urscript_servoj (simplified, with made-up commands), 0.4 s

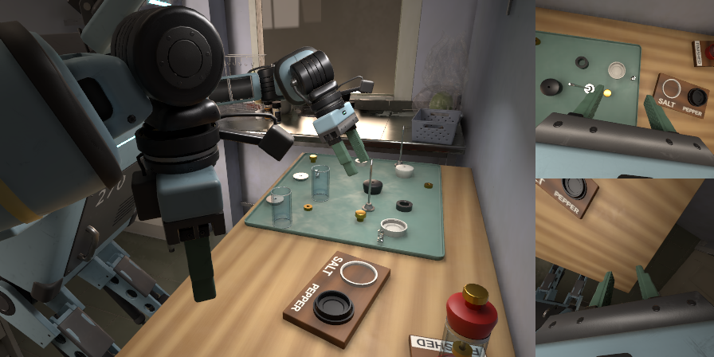R joints 141 66 -86 111 -74 108 -162, 438 -351 1041, 0 0 -100, 49 -87 0, 39. L joints 122 32 -78 102 -110 83 51, 599 103 986, 47 -15 -87, -31 -95 0, 71. Torso joints 357. Base. Camera 579 -619 1272, -22 89 -41, 98 21 -5
right: servoj([2.4613, 1.1601, -1.5001, 1.9412, -1.2843, 1.8872, -2.8228])
right: rq_move(165)
left: servoj([2.1233, 0.5665, -1.3619, 1.7763, -1.9136, 1.4538, 0.8882])
left: rq_move(90)
set_torso([0.357])
set_base([0.000, 0.000, 0.0000])

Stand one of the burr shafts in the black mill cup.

right: servoj([2.4609, 1.1603, -1.5006, 1.9406, -1.2849, 1.8874, -2.8236])
left: servoj([2.1210, 0.7354, -1.3436, 1.7250, -1.8514, 1.4009, 0.6951])
